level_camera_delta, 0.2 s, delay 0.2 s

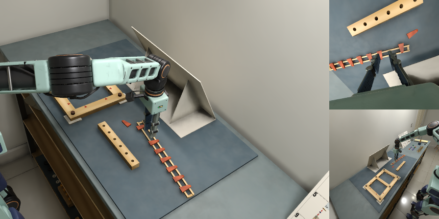R 39 897 857, 0 100 0, -50 0 87, 30. Base. Camera 974, 7 68 73, 99 -10 0

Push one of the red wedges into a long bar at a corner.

R510527484500500500500 B500500500
